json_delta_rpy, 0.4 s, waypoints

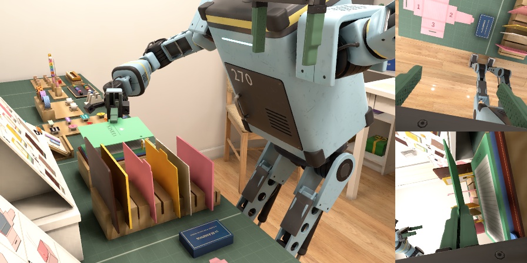R 460 -187 128, 33 93 -13, 1 -14 -99, 1. L 329 353 402, 0 0 -100, 0 -100 0, 110. Base. Camera 738 810 506, -45 -81 -38, -87 49 0

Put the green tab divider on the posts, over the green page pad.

{"right": {"position": {"x": -1.0, "y": 1.5, "z": -2.2}, "rotation": {"roll": -0.1, "pitch": 0.0, "yaw": 0.1}, "grip": 0.00}, "left": {"position": {"x": -0.2, "y": 0.1, "z": 0.1}}, "base": {"forward": 0.0, "left": 0.1, "turn_left": 0.0}}
